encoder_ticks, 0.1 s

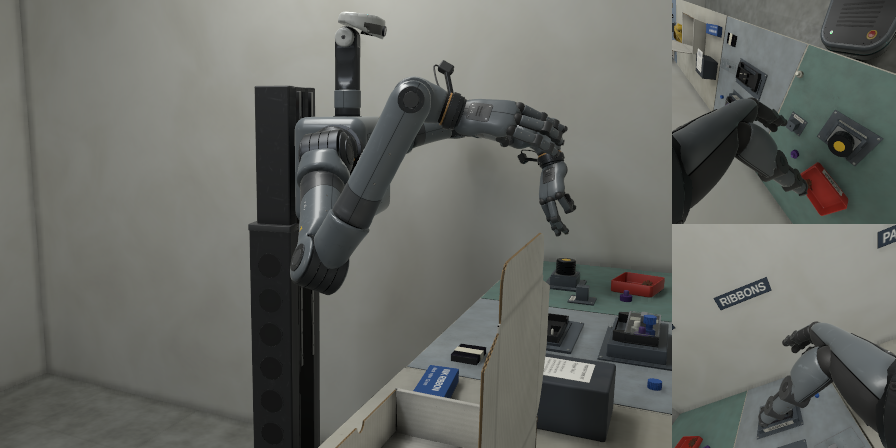R joints 9 44 44 126 -114 82 -119, 489 -316 1186, 56 65 -51, 80 -58 14, 96, tips 17 -13 122, 29 106 123, 6 107 125, -18 107 121. L joints 76 81 -70 122 92 -61 -60, 563 196 970, 52 29 -80, 23 86 46, 89, tips 17 6 124, 28 -98 126, 6 -100 125, -13 -40 67. Torso joints 599. Base. Camera 542 -1565 1232, -31 94 -17, 95 32 0
2154,2552,2546,3482,754,2980,694,96,17,-13,122,29,106,123,6,107,125,-18,107,121,2911,2968,1246,3439,3096,1349,1371,89,17,6,124,28,-98,126,6,-100,125,-13,-40,67,599,0,0,2048

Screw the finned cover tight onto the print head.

2154,2552,2546,3481,754,2980,694,96,17,-13,122,29,106,124,6,107,125,-18,107,121,2912,2968,1244,3449,3076,1351,1393,89,17,6,124,29,-102,124,6,-100,125,-13,-40,67,599,0,0,2048
